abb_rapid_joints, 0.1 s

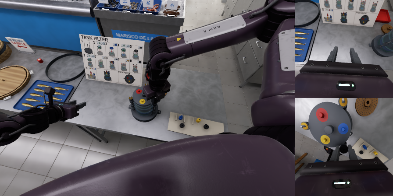R joints 107 38 -119 118 -68 4 -22, 403 -146 188, 0 0 -100, 16 -99 0, 27. L joints 92 78 -122 124 -17 -21 -92, 496 217 187, 63 -33 -70, -47 -88 1, 40. Torso joints 876. Base. Head -17 58. Camera 122 -19 712, 50 -15 -85, -29 -96 0
T_ROB_R: MoveAbsJ [107.3,38.3,-119.2,117.9,-67.6,3.6,-22.1], vmax, fine, tool0;
T_ROB_R: g_MoveTo 26.6;
T_ROB_L: MoveAbsJ [91.8,78.4,-121.5,124.0,-16.7,-20.9,-91.7], vmax, fine, tool0;
T_ROB_L: g_MoveTo 40.1;
Set_torso [875.6];
Set_base [0.0,0.0,0.0];
Set_head [-16.9,58.3];

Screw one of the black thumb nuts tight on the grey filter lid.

T_ROB_R: MoveAbsJ [104.4,39.2,-116.4,117.4,-69.6,2.1,5.1], vmax, fine, tool0;
T_ROB_R: g_MoveTo 17.7;
T_ROB_L: MoveAbsJ [91.2,78.1,-121.8,123.6,-15.8,-20.9,-92.2], vmax, fine, tool0;
Set_torso [879.6];
Set_base [-0.1,0.2,0.0];
